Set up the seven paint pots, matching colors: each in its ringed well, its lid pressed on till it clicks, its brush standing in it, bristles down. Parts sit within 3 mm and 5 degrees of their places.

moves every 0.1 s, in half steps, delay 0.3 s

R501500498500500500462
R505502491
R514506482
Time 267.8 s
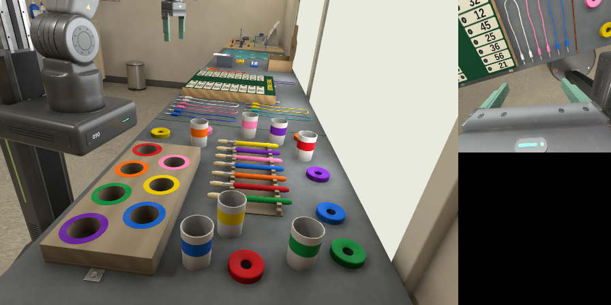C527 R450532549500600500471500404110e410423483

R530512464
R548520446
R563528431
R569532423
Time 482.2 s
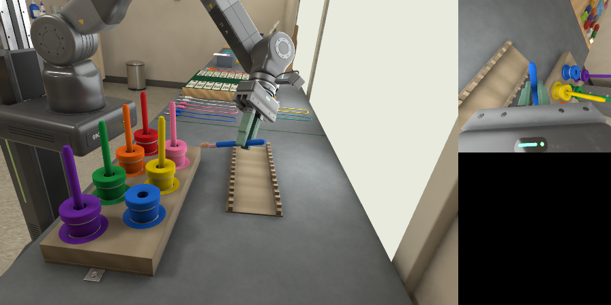C527 R511565389470572437433438460011e476450442

R456464464451548486500
R453464464450548488500
R454464467450548488500
R456466468450548488500
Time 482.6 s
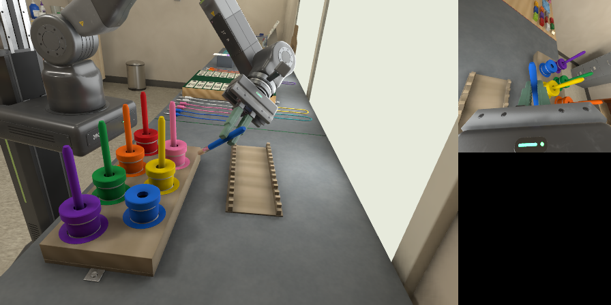C527 R502558381452551429421440511011e479455440

R455466470451548486500
R455468470453548487500
R455466470453548487500
R451466468452548489500
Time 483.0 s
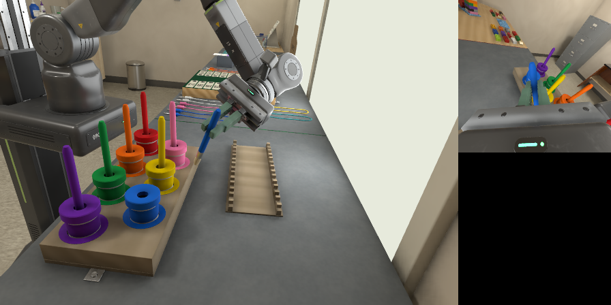C527 R493550374430531435429461558011e482460433

R449464464454544489500
R439462453468530492500
R433462443485514494500
R435470444495506497500
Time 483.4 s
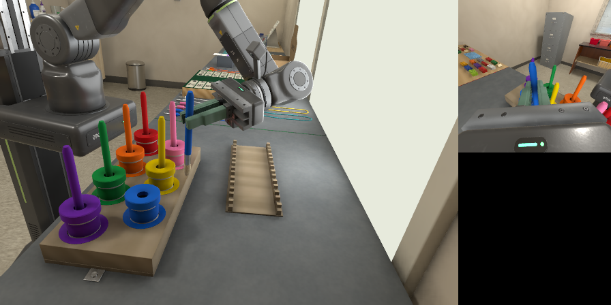C527 R483543366413519455453493588011e482463422

R446484452
R466504469
R482514486
R493510496
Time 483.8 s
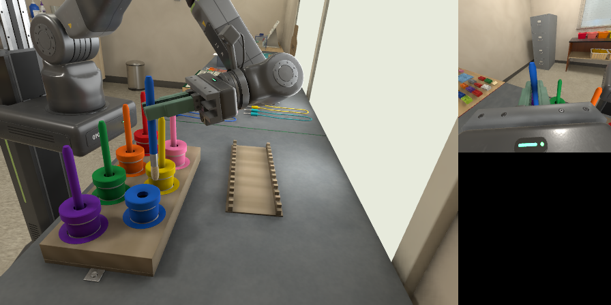C527 R470537354410518460460500591011e474458413

R497502501
hold
hold
hold
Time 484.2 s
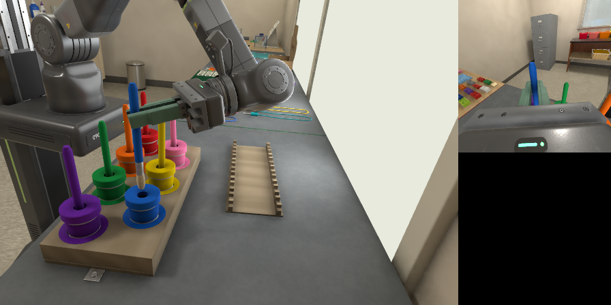C527 R467539352410518460459500591011e474459411

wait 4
R499512502500500500509
R499528502
R499548502
R499562502
R499566502500500500509
R498562504
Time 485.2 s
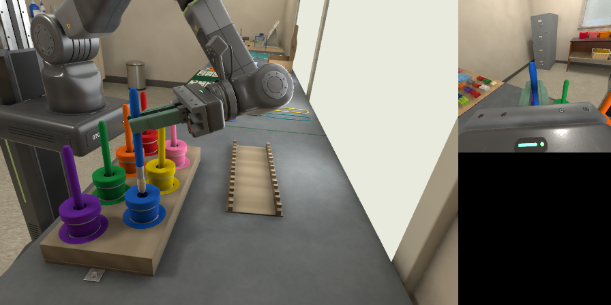C527 R468544352410517460459500591012e476463410

R498546504501498498509
R499530502
R497516501
R498508499
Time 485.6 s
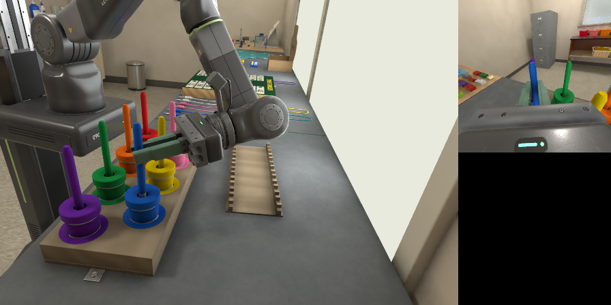C527 R468558352410517460459500591012e481472408

R500502500
R499500502500500500522
hold
hold
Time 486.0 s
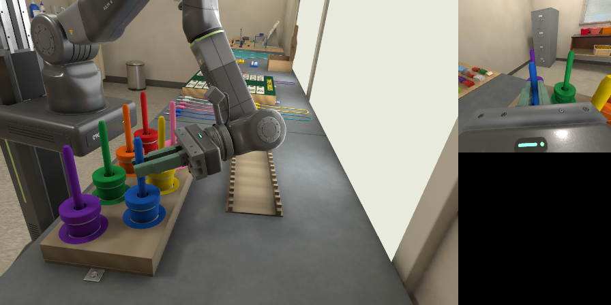C527 R468561352410518459458500591012e482473407

hold
hold
hold
R511496506
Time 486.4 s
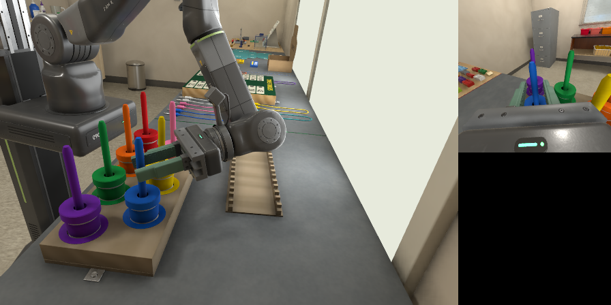C527 R468561352410518459458500591034e482473407

R521492511
R528480515
R531466514
R535448502499502497500
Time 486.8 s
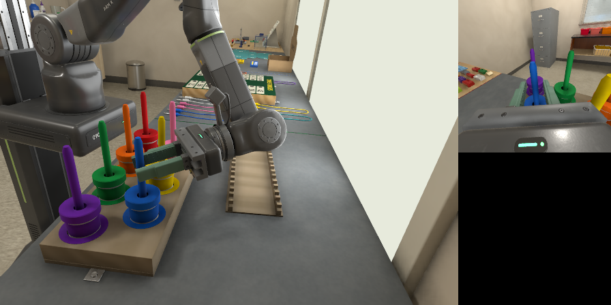C527 R469561353410518459458500591034e483474408

R540434489501502494500
R544422480505500487500
R548416482509500482500
R544410489510500480500
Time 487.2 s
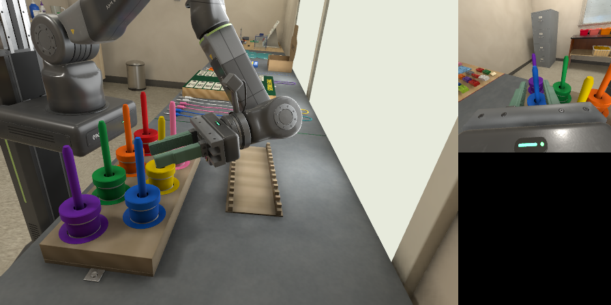C527 R477552354410519460459500591034e482469411

R539406495508500480500
R529404506508500480500
R519402515509500478500
R510402523509500478500
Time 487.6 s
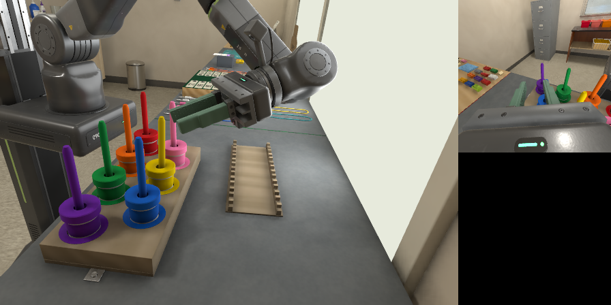C527 R487534351414533462459500591034e475459414

R502404530508500480500
R496418534507500481500
R491436531506500485500
R489464526506500489500
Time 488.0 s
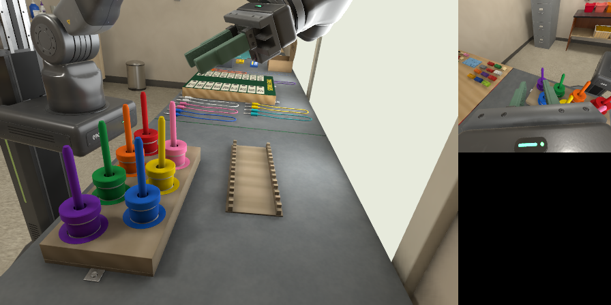C527 R491513354421550465459500591034e465446421

R492492520505500491500
R495524513505500491500
R497552510506500489500
R498578508507500486500
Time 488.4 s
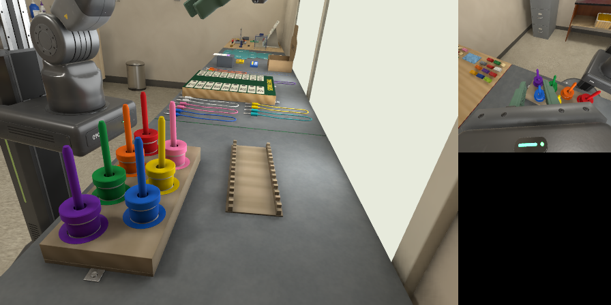C527 R490502360427559467459500591034e458439425

R499594506507500481540
R500596504507500483540
R501586503504500488540
R499562502503500495540
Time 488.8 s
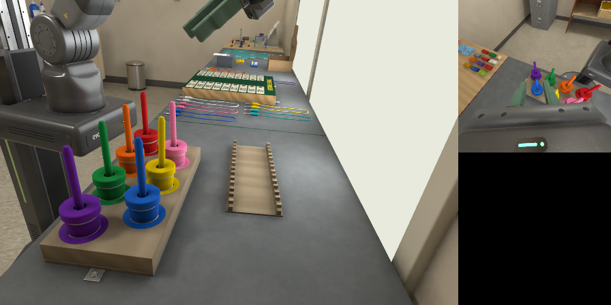C527 R489515362433567470459500591034e458439425

R499536502502500496535
R497516501
hold
hold
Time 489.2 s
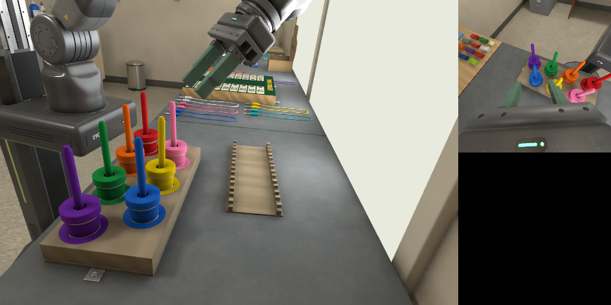C527 R490531362437573472459500591074e461442423

hold
hold
R499498502
hold
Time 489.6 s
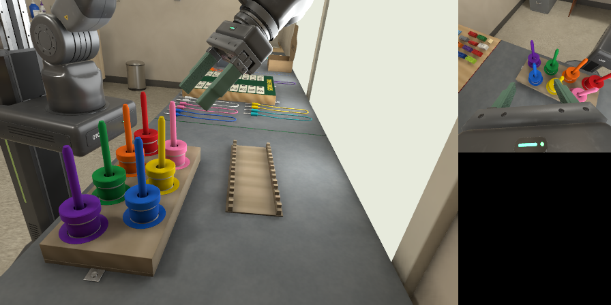C527 R490532362438573472459500591080e461442423

hold
hold
hold
hold
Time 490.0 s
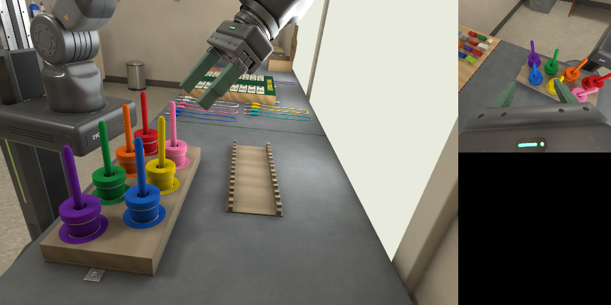C527 R490532362438573472459500591080e461442423

hold
hold
hold
hold
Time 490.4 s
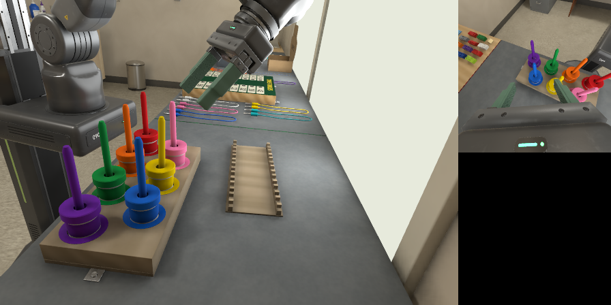C527 R490532362438573472459500591080e461442423

done
